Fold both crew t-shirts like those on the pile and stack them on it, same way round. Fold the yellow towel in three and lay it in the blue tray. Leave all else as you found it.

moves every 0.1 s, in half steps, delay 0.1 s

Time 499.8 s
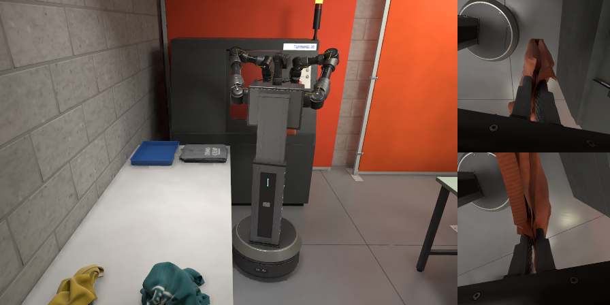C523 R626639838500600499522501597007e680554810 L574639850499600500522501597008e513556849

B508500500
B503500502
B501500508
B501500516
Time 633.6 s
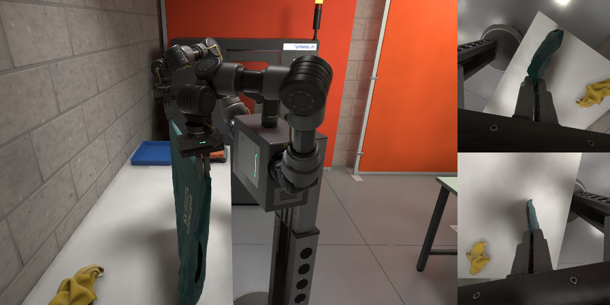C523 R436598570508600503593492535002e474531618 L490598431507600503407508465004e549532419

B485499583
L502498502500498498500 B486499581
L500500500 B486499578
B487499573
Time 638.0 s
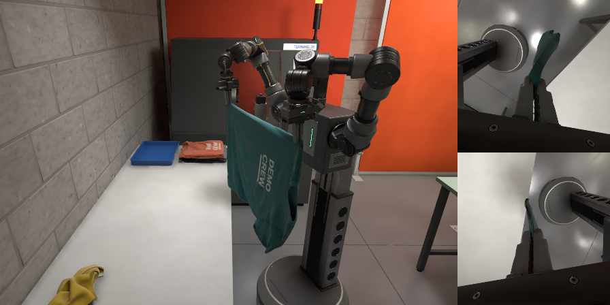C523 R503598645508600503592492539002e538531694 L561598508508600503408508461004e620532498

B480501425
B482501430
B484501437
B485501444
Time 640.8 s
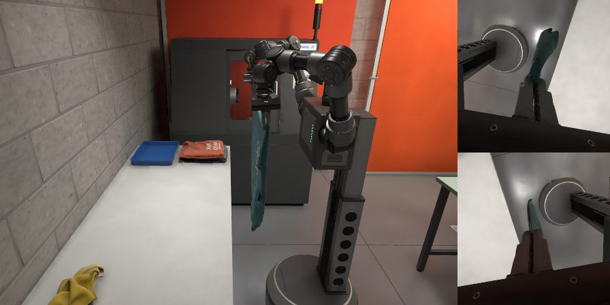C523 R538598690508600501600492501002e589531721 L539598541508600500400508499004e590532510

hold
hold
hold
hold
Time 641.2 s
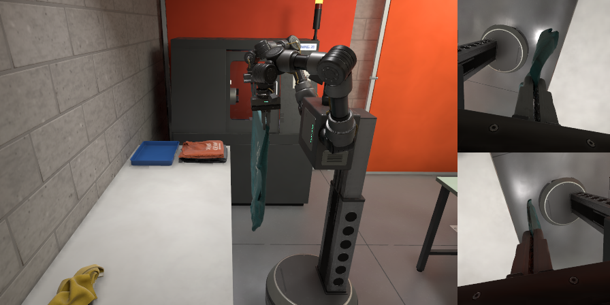C523 R538598690508600501600492501002e589531721 L539598541508600500400508499004e590532510

hold
hold
hold
hold
R500502500e503508493 L500502500e503508507
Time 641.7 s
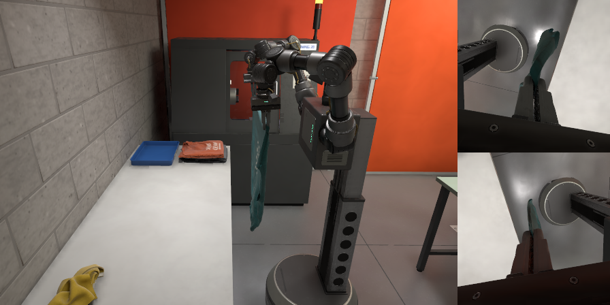C523 R538598690508600501600492501002e589531721 L539598541508600500400508499004e590532510

R502514500e498514500 L502514500
R502530500500500498500e490518512 L502530502500500498500
R502550500499500496500 L502550502499500496500
R502568500499500494500 L502566502501500494500
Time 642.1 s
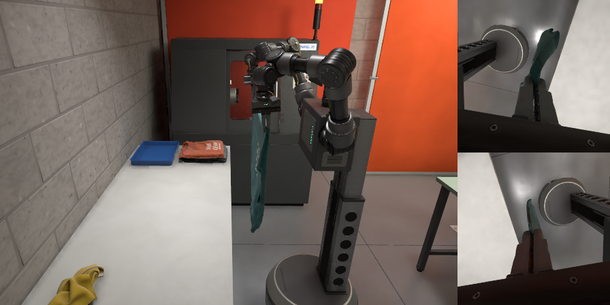C523 R538602690509600501600491501002e588533722 L539602541509600500400509499004e590534509

R502580500499500494500 L502580500501500494500
R502584500499500494500 L502584500501500494500
R504586499499500494500 L504588501501500494500e462540469
R508588499501500494500 L506586501501500494500e463538474
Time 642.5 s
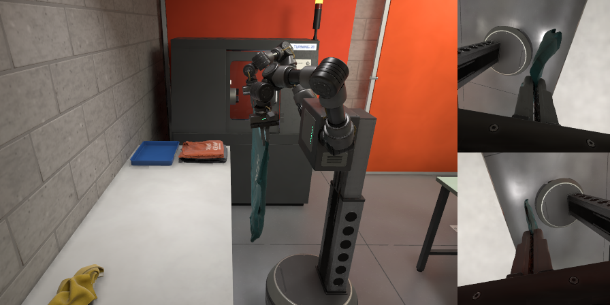C523 R538617690513599500599487501002e581540729 L540617541513599500401513499004e583541502

R508588500501502494500e449552530 L506586501501500494500e461540477
R506588501499502494500 L506586501501500494500e452550474
R504588501499500494500 L504588501501500494500e448560471
R504588501499500494500 L504590501501500494500
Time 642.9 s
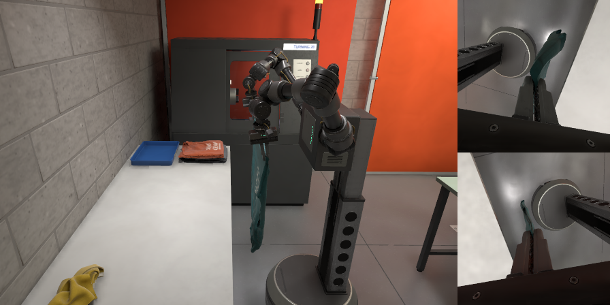C523 R540634690517599500599483501002e572549735 L541634542518598500402518499004e574549498

R506586501501500494500 L506588499
R508588499499500494500e450558514 L508588499499500496500
R508588500501500494500e448566514 L510586500499500494500
R508588500499500494500 L508586500501500494500e453566488
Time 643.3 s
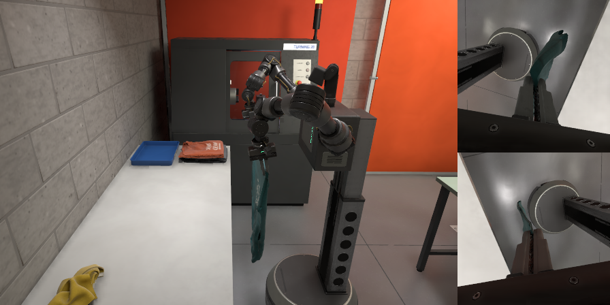C523 R541651690521598500598479501002e563559737 L542651541521598500402521499004e565559494

R509588502501500494500 L508588500501500494500e455572486
R508586500499500494500e458566506 L508586499501500494500
R508580499501500496500e459574510 L508582499
R508574500499500496500e465570509 L508576500499500496500e464568493
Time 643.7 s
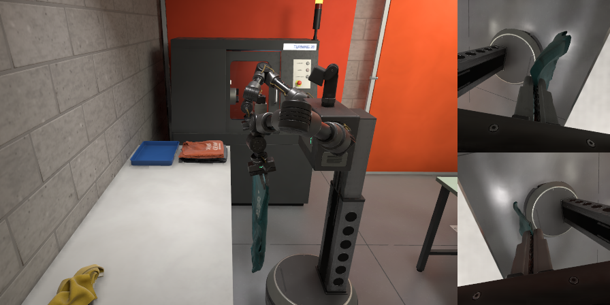C523 R542668690525597500597475501002e554571738 L543668541525597500403526499004e556572493

R507562503e474548501 L509562502499500496500e472564491
R507548503500500498500 L506546499
R504526499 L504526497
hold
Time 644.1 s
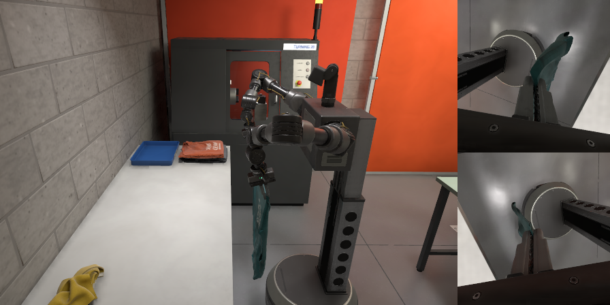C523 R543679690527596500596473501002e549581739 L544679542528596500404528499004e550583492

L502500500
hold
hold
hold
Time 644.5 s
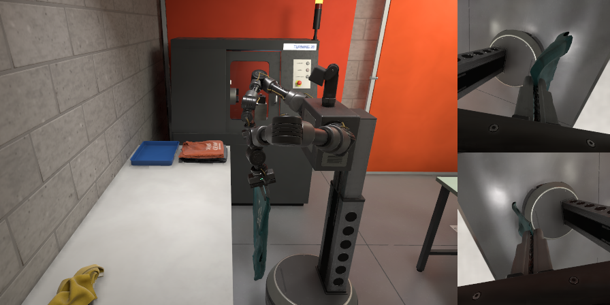C523 R544679690527596500596473501002e548582739 L545679542527596500404527499004e550584492

hold
L500498500
hold
hold
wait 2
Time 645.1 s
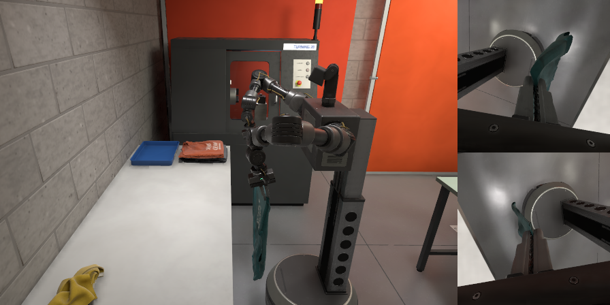C523 R544679690527596500596473501002e548582739 L544679542527596500404527499004e550584493

hold
hold
B503500500
B510500500
B518500500
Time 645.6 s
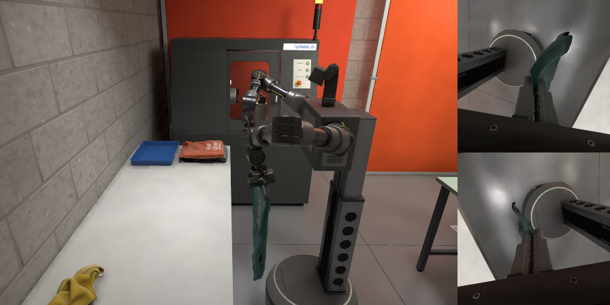C523 R543679690527596500596473501002e548582739 L544679542527596500404527499004e549584493

B526500501
B534500501
B543500501
B550500501
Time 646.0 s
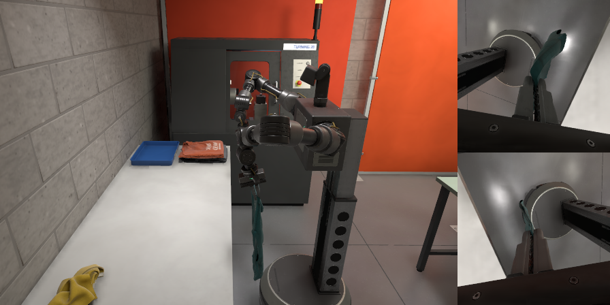C523 R531679690527596500596473501002e538582739 L532679542527596500404527499004e539584493

B555500502
B559500501
B565500501
B569500501
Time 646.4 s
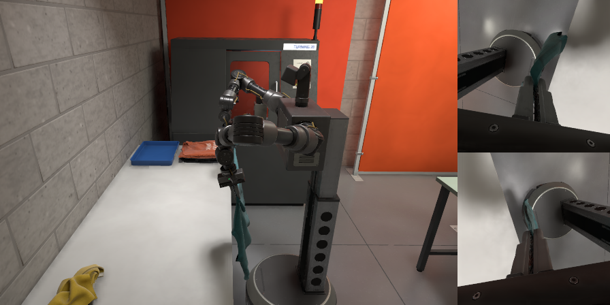C523 R508679690527596500596473501002e515582739 L509679541527596500404527499004e517584492

B572500501
B573500501
B575500501
B574500501
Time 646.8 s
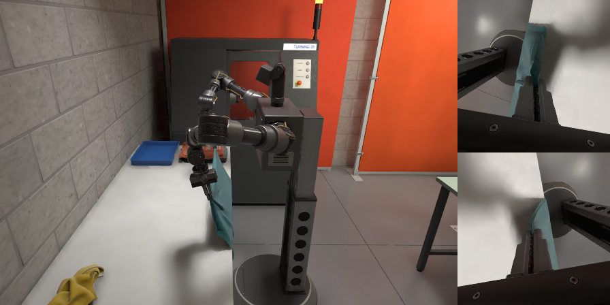C523 R477679689527596500596473502002e485582738 L479679541527596500404527499004e488584492

B574500500
B570500500
B568500501
B564500501
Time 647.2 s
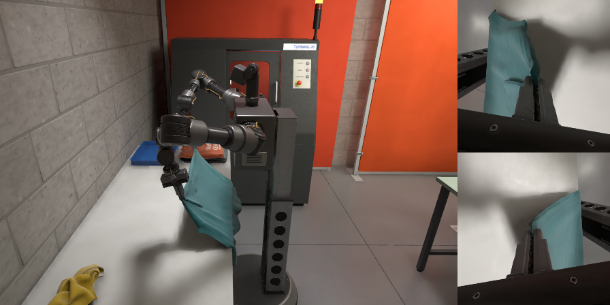C523 R447680689527596500596473502002e455582738 L448679540528596500404528499004e458584491

B559500501
B553500500
B547500500
B540500500
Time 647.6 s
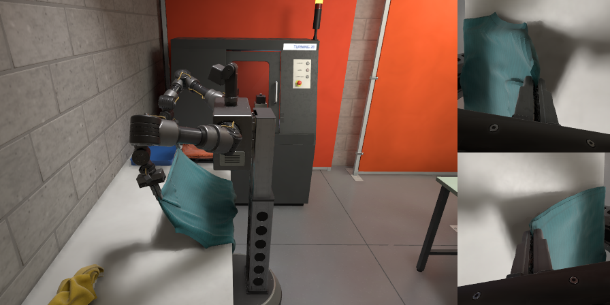C523 R422680688527596500596473502002e430582737 L424680540528596500404528499004e433584491

B532500500
B524500500
B516500500
hold
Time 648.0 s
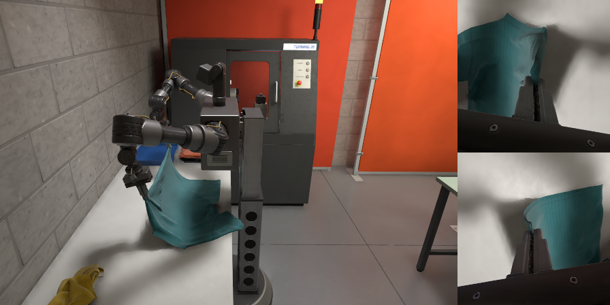C523 R410680688527596500596473502002e415582737 L412680540528596500404528499004e419584491

hold
hold
hold
hold
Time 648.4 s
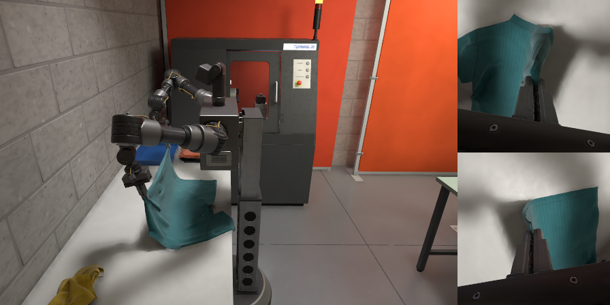C523 R410679688527596500596473502002e413582737 L412679540527596500404527498004e417584490

hold
hold
hold
hold
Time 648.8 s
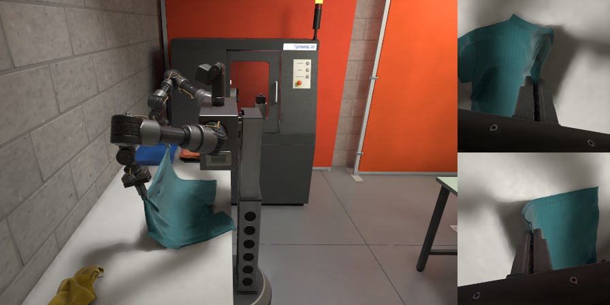C523 R409679688527596500596473502002e414582737 L411679540527596500404527499004e417584490

hold
hold
hold
hold
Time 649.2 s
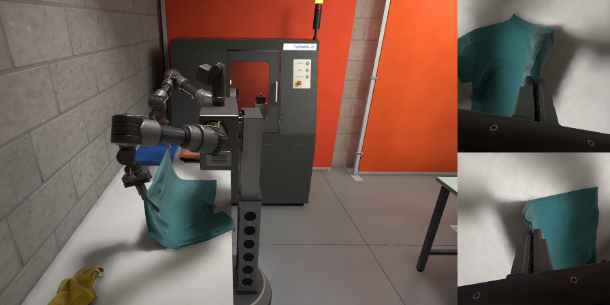C523 R409679688527596500596473502002e414582737 L411679540527596500404527499004e417583491

hold
hold
hold
hold
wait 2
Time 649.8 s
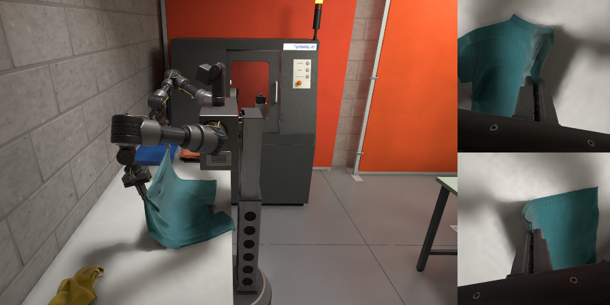C523 R409679688527596500596473502002e414582737 L411679540527596500404527499004e417583490

R494506499 L492504500
R484512501 L484512499
R474522501 L471522499
R465526500 L463528499
R459532500e480530490 L457532500
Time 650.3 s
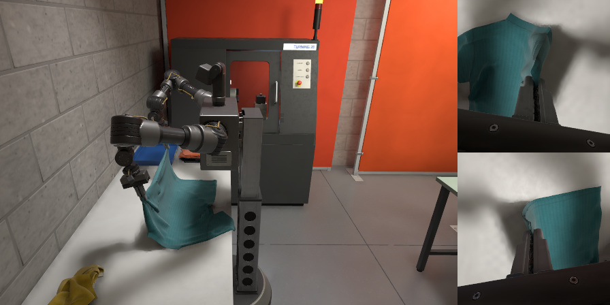C523 R407681688527596500596473502002e412584736 L409681540527596500404527499004e415585492

R457534500500502502500e480538493 L455534498500500502500
R457538500e477542488 L455536498
R457538500 L455536498
R457538500 L455538500
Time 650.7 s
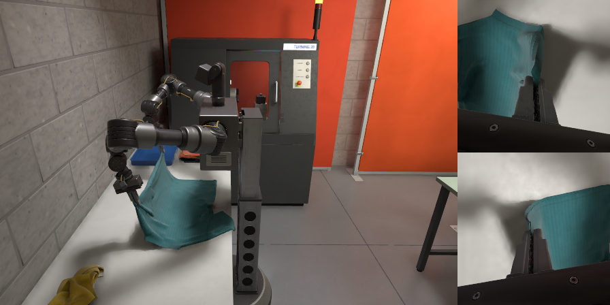C523 R399688688527596500596473501002e408590734 L400688539527596500404527499004e411589495

R457538500 L455538498498502502500
R455538500 L455538498e477542519
R458538502 L457538498
R457538500500500502500 L457538500500500502500
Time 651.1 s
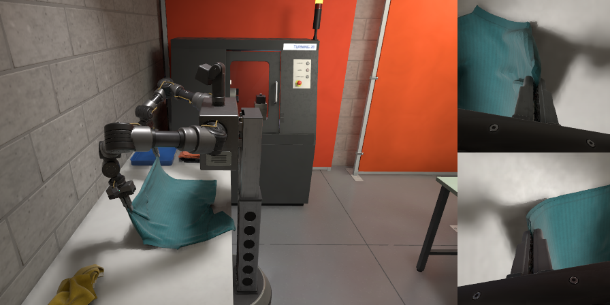C523 R391695688527596500596473501002e404596729 L392695539527596500404527499004e407595499

R457538500501500504500 L457540498
R457540500 L455540500501500504500
R457540500499500504500e487542486 L457540500
R457542500499500504500 L457540500499500504500
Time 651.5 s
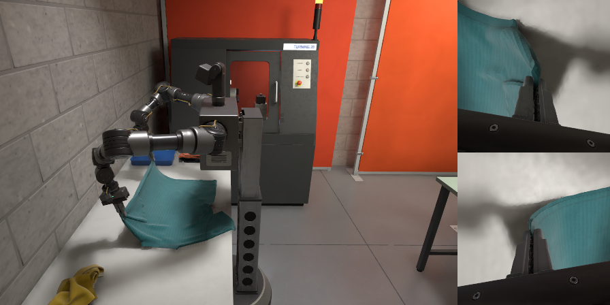C523 R382703688526597500597474501002e400601725 L383703539526597500403526499004e403602503

R457542500 L457542498499500504500e485544517
R457540500501500504500 L457540500
R459542500 L459542498501500504500
R461540499501500504500 L461542499
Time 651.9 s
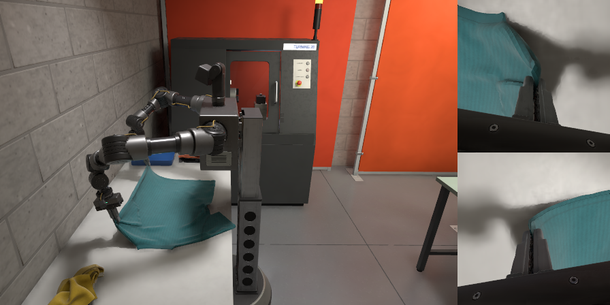C523 R374711688524597500597476501002e397608720 L375711539524597500403524499004e400609508

R464536501501500504500e490538478 L465538498499500504500
R472530501501500504500e493536485 L472530501499500504500
R480524500e496532489 L478520500
R488512500e499516492 L488512500
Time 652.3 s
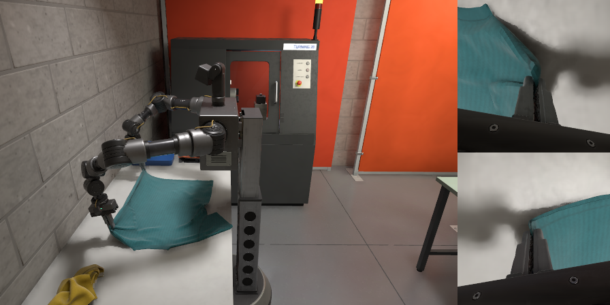C523 R367718688522598500598478501002e395615716 L368718539522598500402522499004e397615513

hold
hold
R502502500
hold
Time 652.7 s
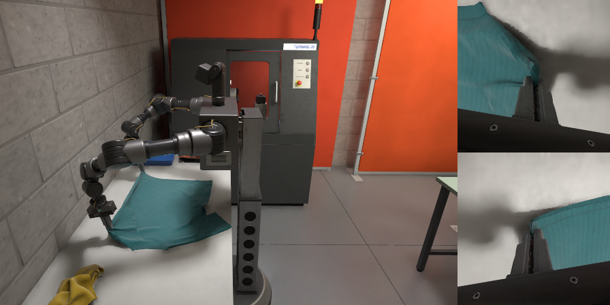C523 R366720688521598500598479501002e394617715 L367720539521598500402521499004e397616514

hold
hold
hold
R500498498
hold
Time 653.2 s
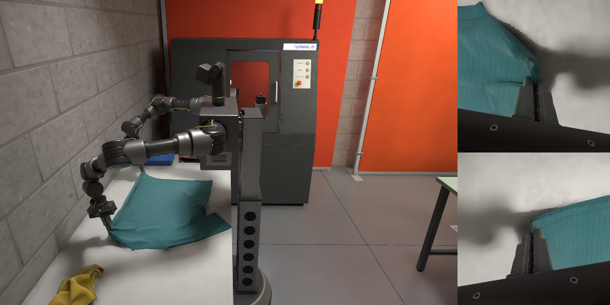C523 R366720688521598500598479501002e394617715 L367720539521598500402521499004e397616514

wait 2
R500500502
hold
L498500498
R496506501500502502500 L492508500
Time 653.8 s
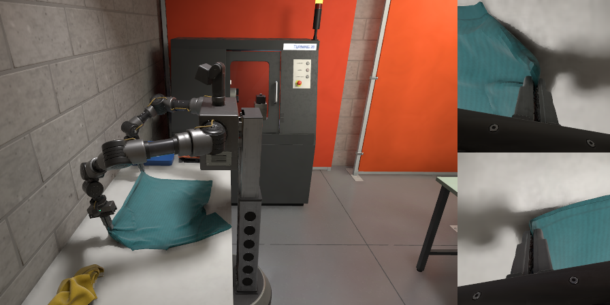C523 R366720688521598500598479501002e394617714 L367720539521598500402521499004e397616514

R492510500 L486516499500500502500
R488514500 L482524499e494528513
R488514500 L482526499e498534513
R490516500 L486528501
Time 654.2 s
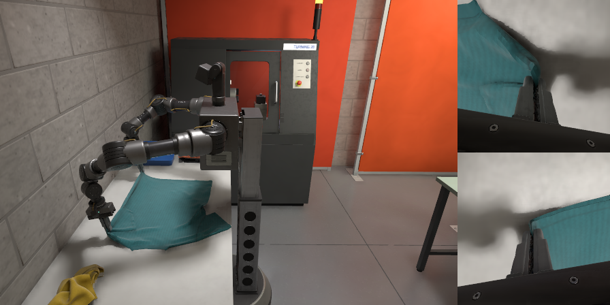C523 R364721688521598500598479500002e394618714 L365722539521598500402521499004e396619516

R491516498 L488526500
R492518500 L490528500
R494518501 L492528500
R496514501 L494520499
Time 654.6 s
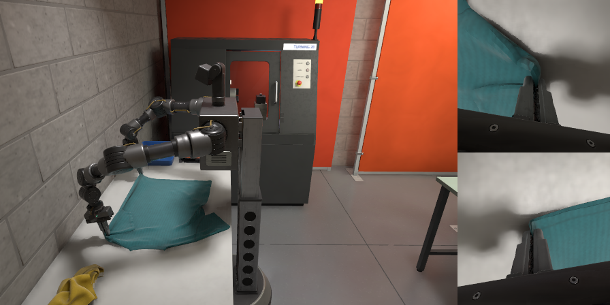C523 R363724687521598500598479500002e393621711 L362727539521598500402521499004e395624519

R498506500
L500500500
hold
hold
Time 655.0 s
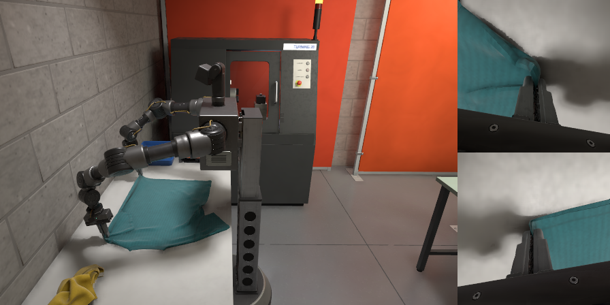C523 R362726688521598500598479500002e393622710 L361730539521598500402521499004e395626521

hold
hold
L500500500500500500526
hold
hold
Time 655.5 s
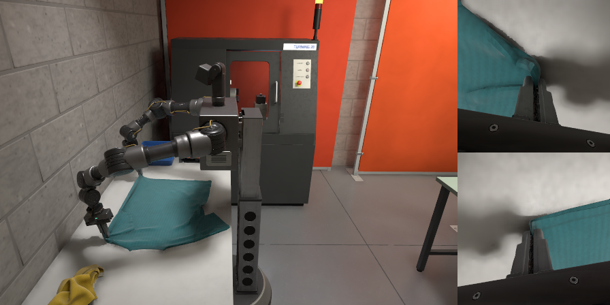C523 R362726688521598500598479500002e393622710 L361730539520598500402520499010e395626521

hold
hold
hold
hold
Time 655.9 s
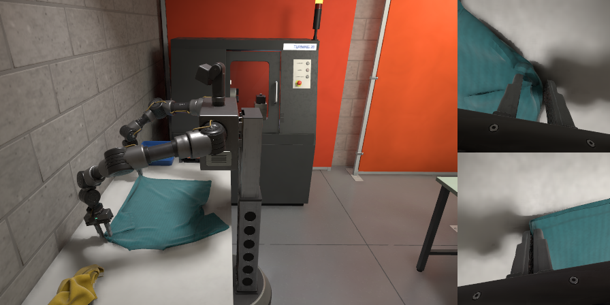C523 R362726688521598500598479500002e393622710 L361730539520598500402520499030e395626521

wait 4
L500484500500500502500
L500466500499498506500
L502448500498494511500
L506440501498490513500
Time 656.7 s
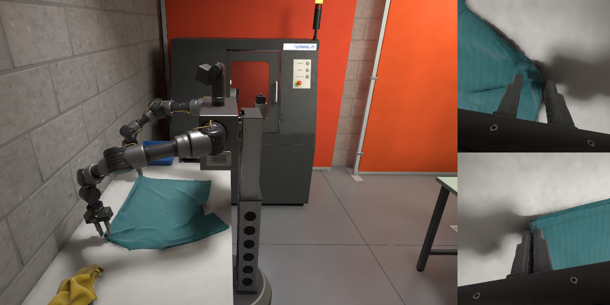C523 R362726688521598500598479500002e393622710 L361726539518598500402518498030e395624519

L519438513498484513500
L531438527498476513500
L549448544498472511500
L557460554498470511500e513476473
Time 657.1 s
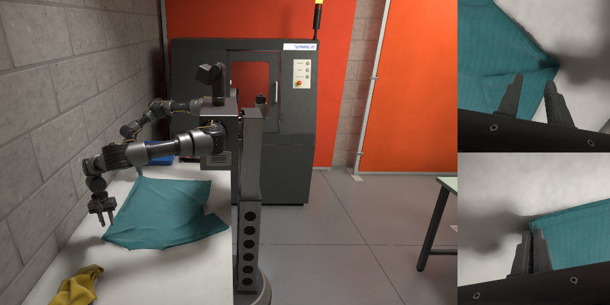C523 R362726687521598500598479500002e393622710 L365715542509600500401509486030e399616509

L562480560498472509500
L560494558500476508500
L555504555499478506500
L550510552501480504500
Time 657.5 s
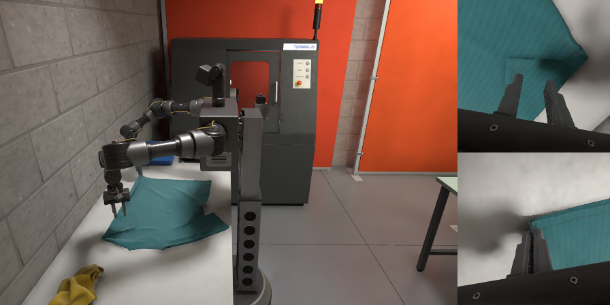C523 R362726688520598500598480500002e393623710 L377711553503600500405502469030e401614506

L543512545501482504500
L533512535500488502500
L518508519500494502500
hold
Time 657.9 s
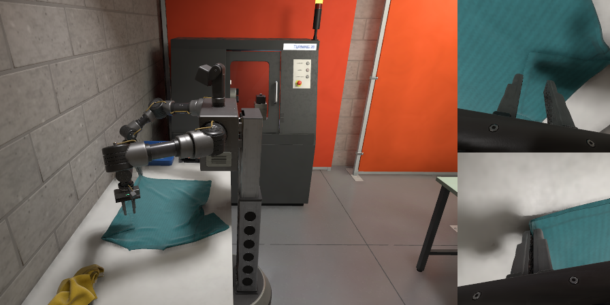C523 R362726688521598500598479500002e393623710 L384713561500600500409500459030e399617508

hold
hold
hold
L499508504
